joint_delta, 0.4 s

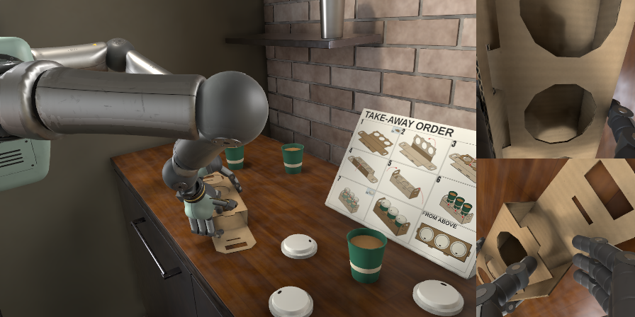R joints 89 51 -125 129 -26 -40 -70, 464 -125 946, 47 31 -82, -69 -45 -57, 41, tips 0 -31 145, 23 28 147, 0 28 147, -23 28 146. L joints 93 12 -116 91 -58 -7 -33, 555 11 937, 19 -7 -98, 91 -36 20, 114, tips 0 67 147, 23 -65 148, 0 -65 148, -23 -66 148. Torso joints 841. Base. Camera 47 -909 1452, 51 78 -36, 82 -57 -8

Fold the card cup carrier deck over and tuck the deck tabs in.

R491496498490509501491498t500502500i500500500m500500500r500500500 L500499500497500502498482t500493501i500506501m500506500r500505500 B500500500
